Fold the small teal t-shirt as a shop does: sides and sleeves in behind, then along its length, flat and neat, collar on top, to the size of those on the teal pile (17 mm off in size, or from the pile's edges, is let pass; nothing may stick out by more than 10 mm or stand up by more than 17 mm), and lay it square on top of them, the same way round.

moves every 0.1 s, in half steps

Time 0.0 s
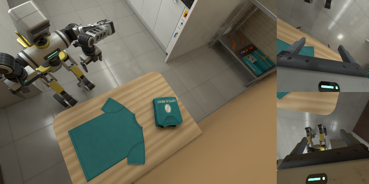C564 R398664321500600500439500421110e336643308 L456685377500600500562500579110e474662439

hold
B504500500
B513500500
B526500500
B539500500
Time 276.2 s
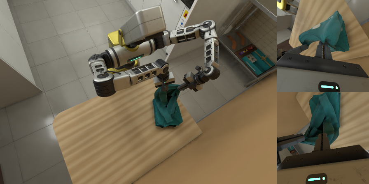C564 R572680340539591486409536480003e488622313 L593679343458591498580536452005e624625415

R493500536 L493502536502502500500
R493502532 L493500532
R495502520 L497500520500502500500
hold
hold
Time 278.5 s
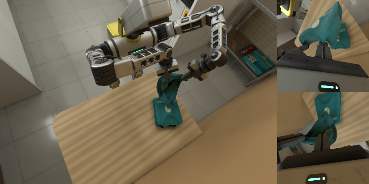C564 R571660346539591486409536479003e489602315 L592660349458591499580536451005e624607421

R500458500e500460500 L502460500e500460500
R500462500e500460500 L500460500e500460498
R500472500e502462498 L500470500e502462498
R500486500e502476498 L500486500e502476498
R500496500
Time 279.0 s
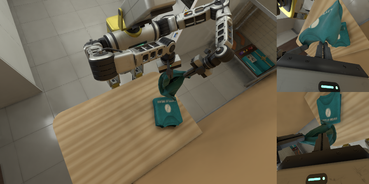C564 R571653346539591486409535479003e489593315 L592652349458591499580536452005e625598421

hold
hold
hold
hold
hold
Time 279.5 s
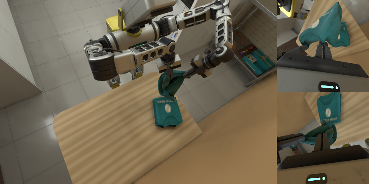C564 R571652346539591486409536479003e489593315 L592652349458591499580536452005e625598421

hold
hold
hold
B500500497
B500500493
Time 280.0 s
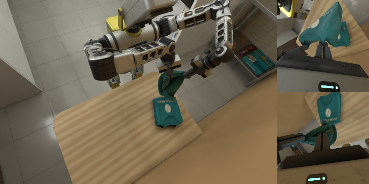C564 R570652346539591486409536480003e489593315 L591652349458591499579536451005e625598421

B500500489
B500500487
B500500485
B500500485
B500500486
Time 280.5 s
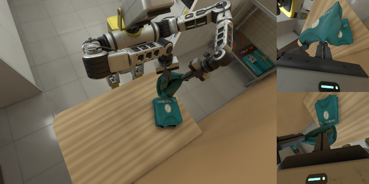C564 R567652343538591484408536485003e484593316 L588652345458591501577536447005e625598415

B500500489
B500500492
hold
hold
hold
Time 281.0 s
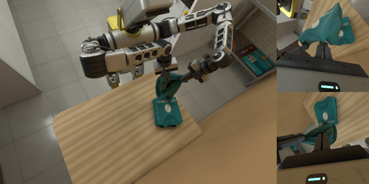C564 R566652341538591483408536486003e482593317 L587652343458591502576536445005e625598412

hold
hold
hold
hold
hold
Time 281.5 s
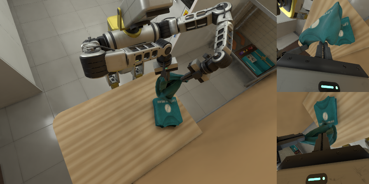C564 R566652341538591483408536486003e482593317 L587652343458591502576536445005e625598412

hold
hold
hold
hold
hold
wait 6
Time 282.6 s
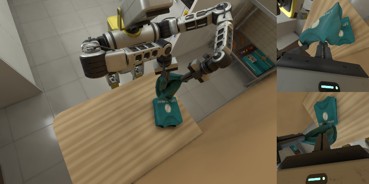C564 R566652341538591483408536486003e482593317 L587652343458591502576536445005e625598412

B495500496
B482500487
B466501476
B455501467
L496498504 B451501464
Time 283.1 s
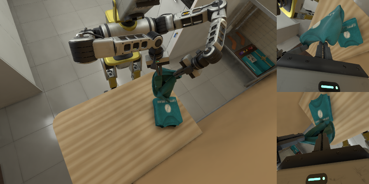C564 R554652352536591480407536494003e471593330 L575652351458591506571536439005e620598416

B455501468
B467501476
B484501488
L504502496 B497501491
B502500481
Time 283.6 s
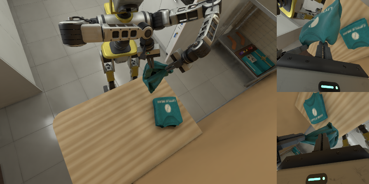C564 R545652359535591477407536501003e458593348 L566652357459591509566536434005e614598421

B502500464
L496498500 B501500450
R496500500 B500500440
B499500435
B499500436
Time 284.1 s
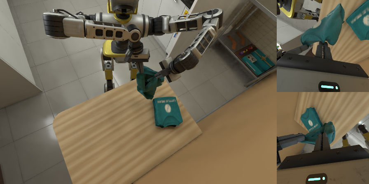C564 R528652350529591471409536520003e442593356 L548652344462591517551536422005e610598398

B500500444
B500500455
B500500470
B500499487
R504498502 L502498502 B501499497
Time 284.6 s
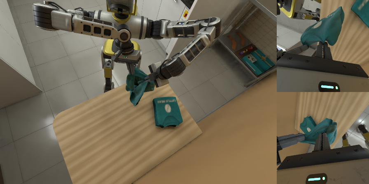C564 R517652348525591467412536531003e431593365 L537652339464591522541536416005e603598382

B502500498
L502500500 B504501495
B505500492
B507500490
B508500488
